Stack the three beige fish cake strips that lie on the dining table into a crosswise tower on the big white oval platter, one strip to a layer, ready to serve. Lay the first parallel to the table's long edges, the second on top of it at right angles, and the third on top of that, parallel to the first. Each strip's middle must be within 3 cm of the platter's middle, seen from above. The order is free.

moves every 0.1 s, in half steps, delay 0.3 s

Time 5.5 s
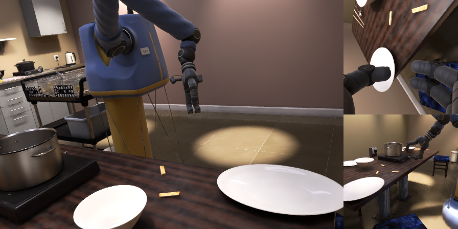C517 R514577512499572430502570572030t500473658i515526660m485526660e447444529

R461514465503530478500
R459514463501530478500e437542476
R459514463501530480500e439544478
R459514465501530482500e441542480
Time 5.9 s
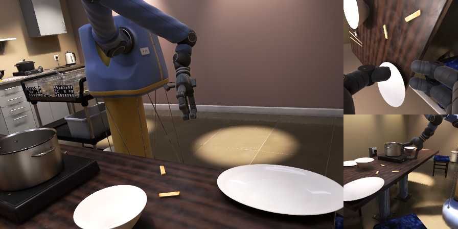C517 R506581504495574433529565570030t500473658i515526660m485526660e434450524

R461514465501532480500
R461514467499532480500
R459514467499532482500
R459512467499530482500
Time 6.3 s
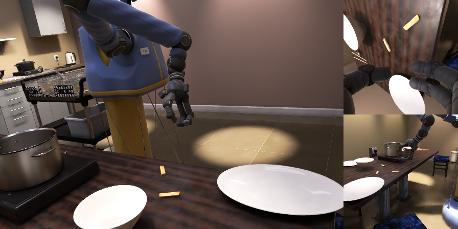C517 R497584495491576436554558561030t500473658i515526660m485526660e422458520

R459514465499532482500
R457514465499532482500
R459514467499532482500
R459512469497532482500
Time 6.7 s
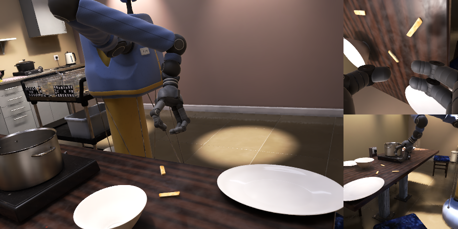C517 R488588487487578439574549546030t500473658i515526660m485526660e411464518

R459512469497532482500
R459514467497532482500
R457514467497532484500
R457514469495532484500
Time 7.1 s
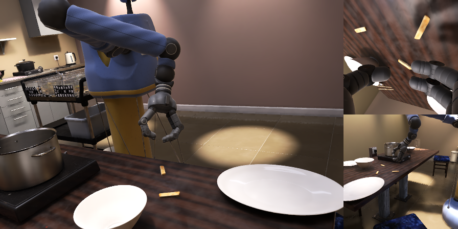C517 R479592480483579442589538525030t500473658i515526660m485526660e401471517

R459514469495534484500
R459514471495534484500
R459512471495532484500e470524501
R457514471495532484500e466522503
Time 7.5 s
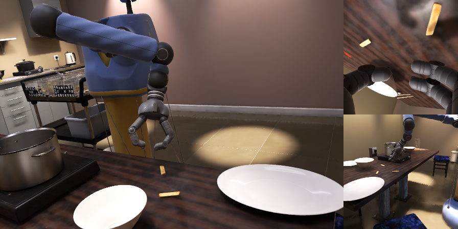C517 R470596473478581445596527501030t500473658i515526660m485526660e393477517

R457512471495532484500e466530503
R457514471496534486500e470538501
R459512471494534486500e472538501
R459514473494534486500e470534503
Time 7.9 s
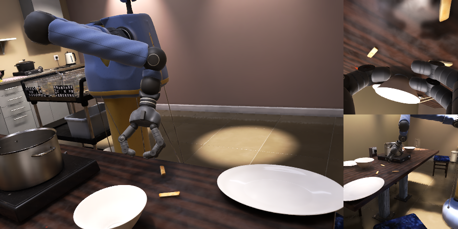C517 R461600466475582448596515477030t500473658i515526660m485526660e386482518

R457514473494532486500
R457512473494532486500
R461512477494532488500
R476506487496520492500
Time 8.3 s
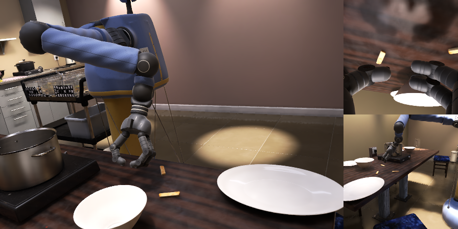C517 R451604459471583452588504453030t500473658i515526660m485526660e380489518

hold
hold
R500496504
hold
